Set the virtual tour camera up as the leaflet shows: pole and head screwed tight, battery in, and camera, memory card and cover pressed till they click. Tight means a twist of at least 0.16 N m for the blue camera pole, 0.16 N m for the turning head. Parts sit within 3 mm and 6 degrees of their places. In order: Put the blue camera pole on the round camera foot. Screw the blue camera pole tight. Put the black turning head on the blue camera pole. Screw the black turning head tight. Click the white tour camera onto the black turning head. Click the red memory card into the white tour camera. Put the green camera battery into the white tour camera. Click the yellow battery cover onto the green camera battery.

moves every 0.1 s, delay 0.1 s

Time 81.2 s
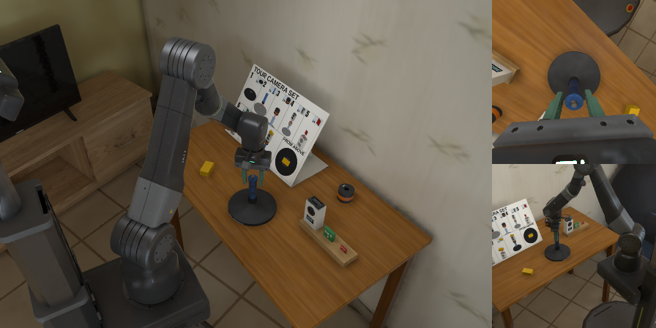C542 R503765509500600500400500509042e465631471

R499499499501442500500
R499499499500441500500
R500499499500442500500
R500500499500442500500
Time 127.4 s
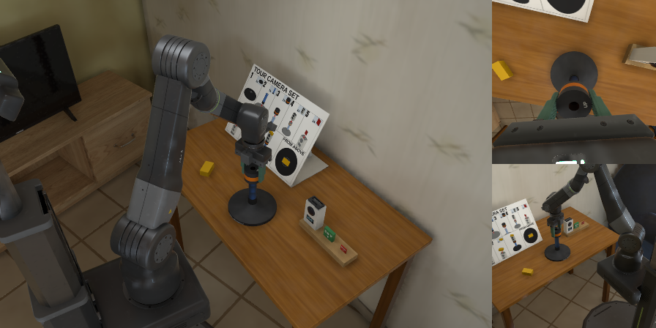C542 R503757509500600500572500431055e462627466

R499499499500558500500
R499499499500558500500
R499499499500558500500
R499499499500558500500
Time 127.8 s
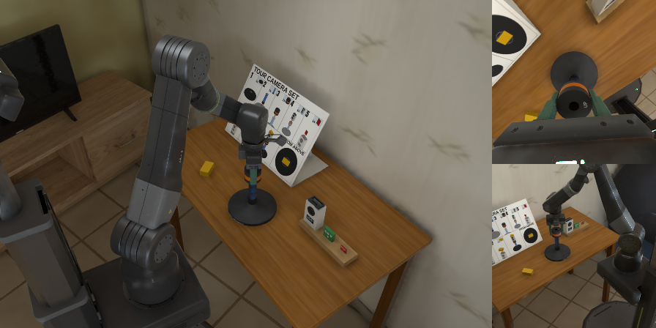C542 R503757509500600500493500400055e462627466

R499499499500559500500
R499499499500559500500
R499499499500558500500
R499499499500558500500
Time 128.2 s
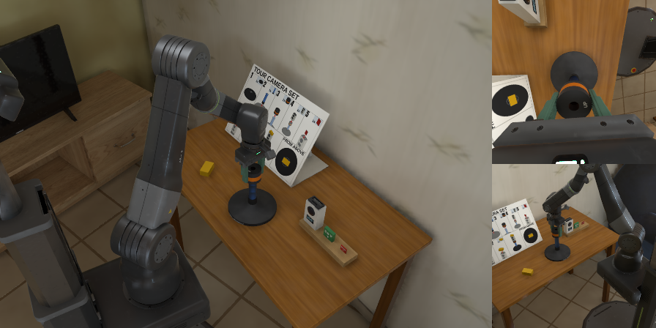C542 R503757509500600500418500443055e462627466

R499499499500558500500
R499499499500554500500
R499499499500534500500
R499499500500512500500
